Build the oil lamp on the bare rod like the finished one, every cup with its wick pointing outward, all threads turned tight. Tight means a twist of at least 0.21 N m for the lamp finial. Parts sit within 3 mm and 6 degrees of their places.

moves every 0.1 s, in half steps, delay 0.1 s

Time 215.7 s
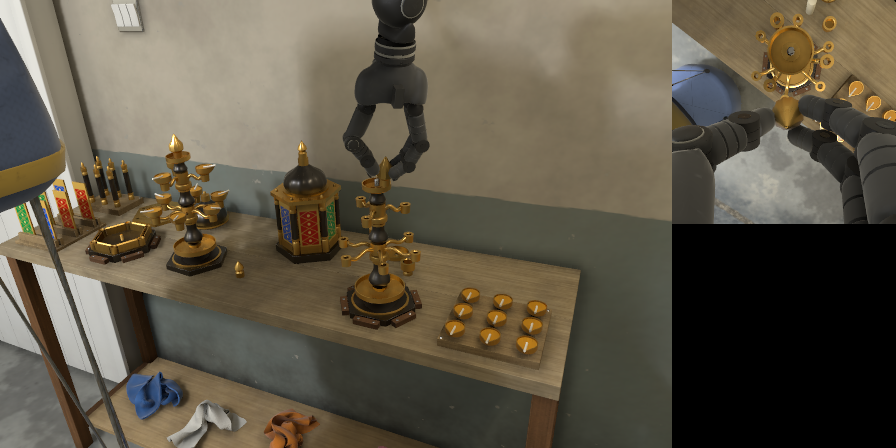C525 R514577467491598517599506515015t500481675i515522678m485515676e556450361

hold
hold
hold
hold
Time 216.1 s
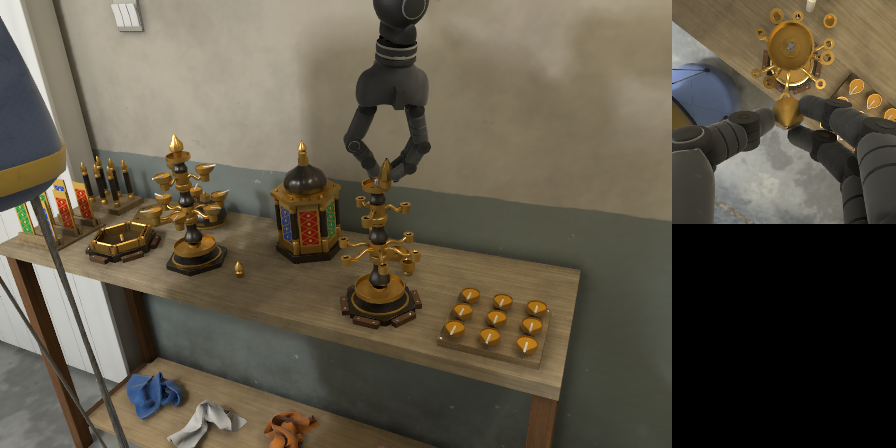C525 R514577467491598517599506515015t500481675i515522678m485515676e556450359

R498496501494500500500
R497496503487500498500
R496496508477500495500
R495496510473498494500
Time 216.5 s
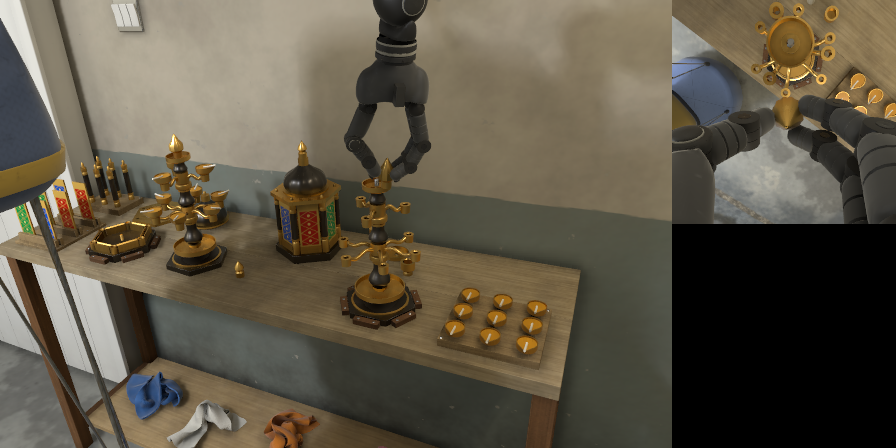C525 R515577467492599511599507514015t500481675i515522678m485515676e556449364

R495494510475498494500
R495494504481500494500
R497496499491500497500
R497496497496500499500
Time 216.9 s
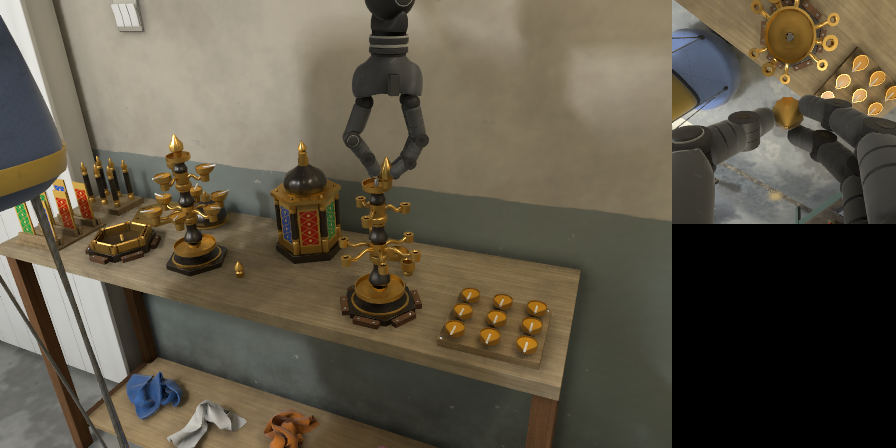C525 R514577468495600495599505514015t500481675i515522678m485515676e555444381

hold
hold
hold
hold
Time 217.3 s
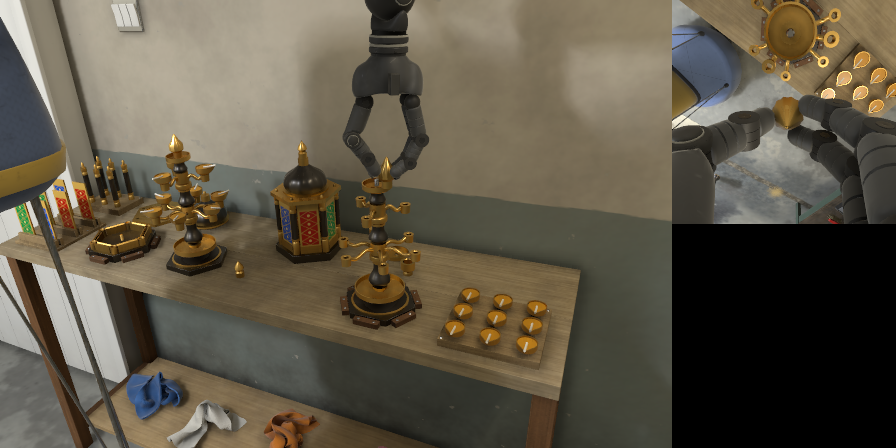C525 R515577468495600494599506514015t500481675i515522678m485515676e555444383

R497496503
R497496503
R497498503
R496498501
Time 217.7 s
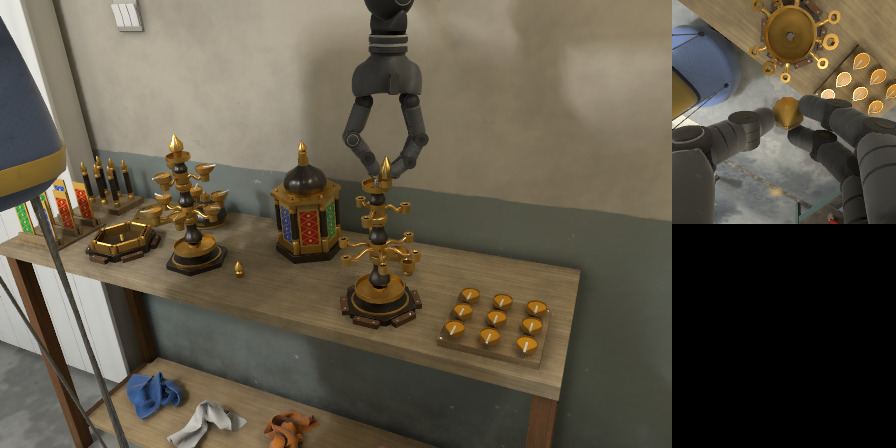C525 R514577469495600493599506514015t500481675i515522678m485515676e555443384

hold
hold
R494496508502500499500
R492498520
R489498535504500499500e498500524
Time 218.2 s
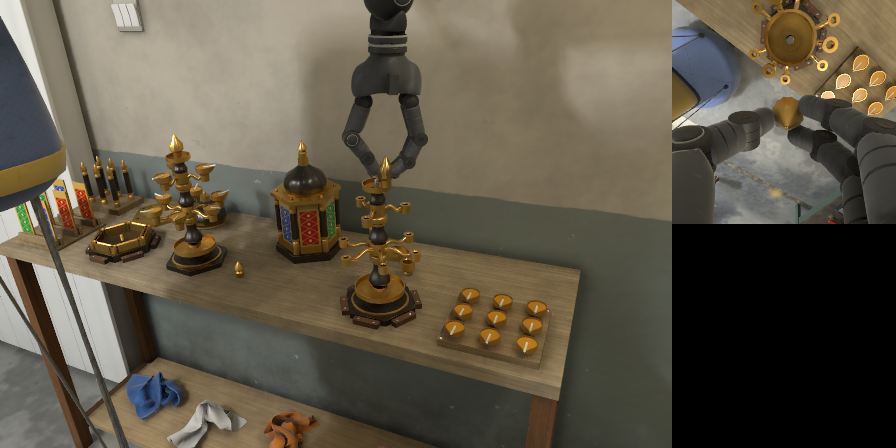C525 R514577470495600494599505514015t500481675i515522678m485515676e555444384

R488500546506500498500e496500531
R486500551506500500500
R484500552506500500500
R488500540
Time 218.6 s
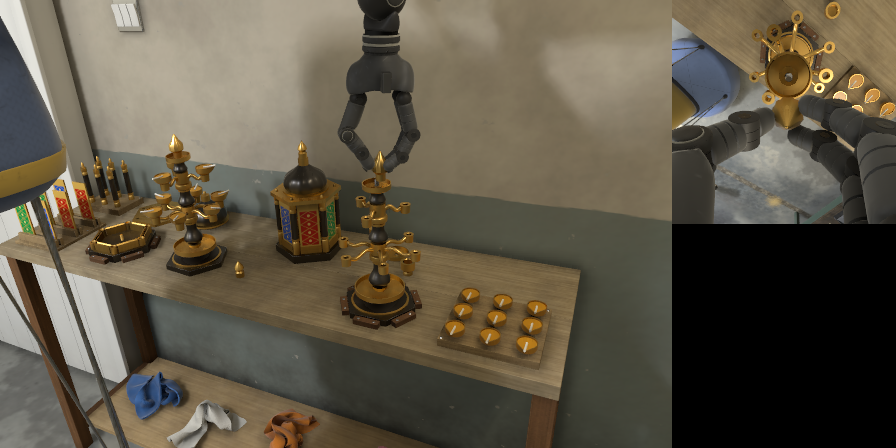C525 R512578480496600498599505514015t500481675i515522678m485515676e554444391

R490500527504500499500
R492504513
R495506504
R498508501
